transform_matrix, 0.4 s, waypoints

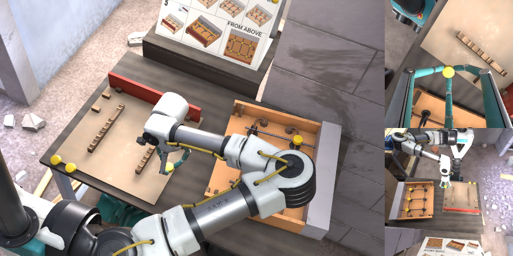R 440 -153 72, 1 0 -100, 100 7 1, 26, tips 0 -21 199, 16 9 199, -16 9 199. Base. Camera -186 -400 1243, 55 16 -82, 37 -93 6
matrix: -0.075 0.997 0.008 0.440 0.997 0.075 -0.003 -0.153 -0.003 0.008 -1.000 0.072; gripper: 0.026; thumb: 0.000 -0.021 0.199; index: 0.016 0.009 0.199; middle: -0.016 0.009 0.199
base: 0.000 0.000 0.000

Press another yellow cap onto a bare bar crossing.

matrix: -0.074 0.997 0.004 0.453 0.997 0.074 -0.005 -0.232 -0.005 0.003 -1.000 0.122; gripper: 0.011; thumb: 0.000 -0.011 0.196; index: 0.002 0.001 0.194; middle: -0.002 0.001 0.194
